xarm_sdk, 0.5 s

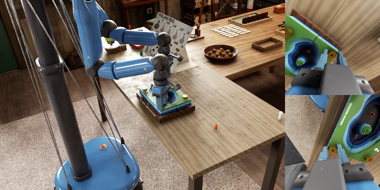R 293 -418 81, 0 0 -100, 82 57 0, 33. L 432 -205 81, 0 0 -100, 88 47 0, 33. Base. Camera -193 -1357 830, 32 78 -54, 90 -43 -8
right.set_servo_cartesian([293.1, -418.1, 80.8, -180.0, -0.3, 124.4])
right.set_gripper_position(294)
left.set_servo_cartesian([431.6, -205.0, 81.2, 179.9, 0.0, 118.0])
left.set_gripper_position(300)
base.move(0.0, 0.0, 0.0)

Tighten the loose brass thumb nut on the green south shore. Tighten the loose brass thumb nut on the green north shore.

right.set_servo_cartesian([293.1, -418.1, 80.8, -180.0, -0.3, 124.3])
right.set_gripper_position(0)
left.set_servo_cartesian([431.5, -204.9, 81.2, 179.9, 0.0, 117.9])
left.set_gripper_position(2)
base.move(-0.1, -0.1, 0.0)
